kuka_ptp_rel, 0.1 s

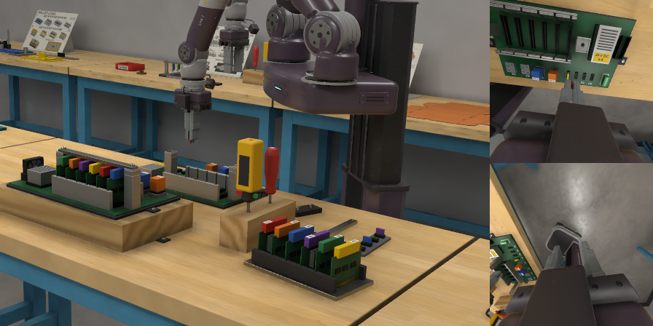R joints 72 -5 45 104 0 36 -23, 156 -478 1128, 0 0 -100, -75 -66 0, 40. L joints -48 42 24 89 0 26 86, 335 -117 992, -1 1 -100, 62 -79 -1, 4. Torso joints 870. Base. Camera 624 1849 1415, -21 -95 -24, -98 21 4

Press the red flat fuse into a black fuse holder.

R: PTP_REL {A1 -0.03, A2 -0.07, A3 0.01, A4 0.07, A5 -0.01, A6 -0.02, A7 0.04}
L: PTP_REL {A1 -0.72, A2 3.61, A3 0.09, A4 -2.80, A5 0.48, A6 -0.99, A7 0.98}
L: GRIP(0.0)
